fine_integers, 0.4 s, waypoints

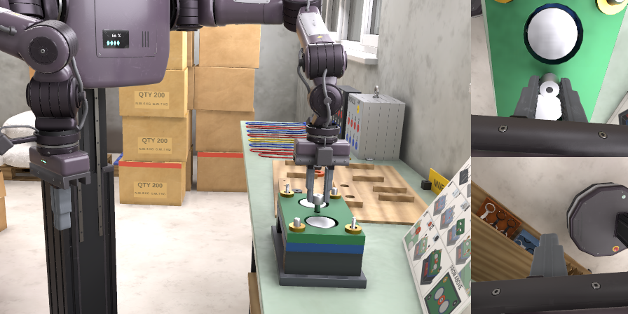R 370 -300 167, 0 0 -100, -100 0 0, 0. L 542 194 142, 3 -2 -100, 72 69 1, 24. Base. Camera 1102 -676 491, -66 71 -26, 73 69 3
36994,-30024,16660,-22245,22138,-2,0,54165,19356,14182,12239,28542,-108,2376,0,0,0

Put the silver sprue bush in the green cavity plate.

36990,-30061,16660,-22240,22136,-12,42,54089,19245,13830,12238,28535,-104,1483,10,62,-2
